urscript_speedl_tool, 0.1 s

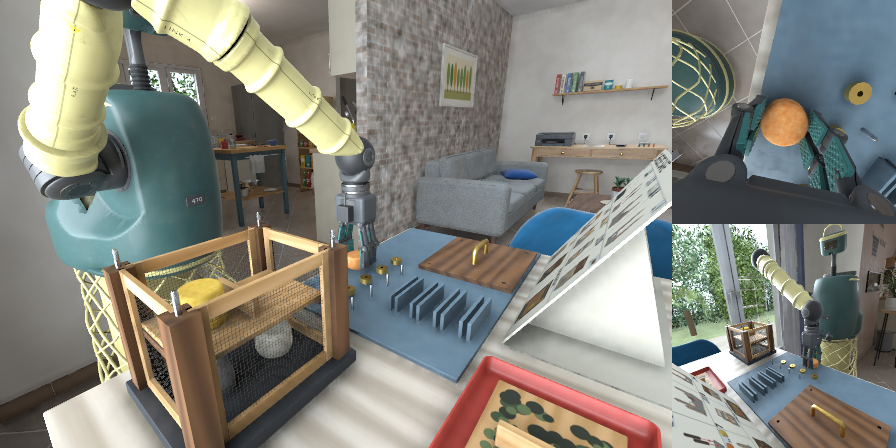R 40 294 703, 0 100 -1, 76 -1 -65, 53. Base. Camera 328, -1 29 96, 100 3 0

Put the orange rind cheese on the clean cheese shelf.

speedl(in_tool([-0.001, 0.001, -0.070, 0.00, 0.00, 0.00]), a=5)
rq_move(143)
set_base([0.000, 0.000, 0.00])
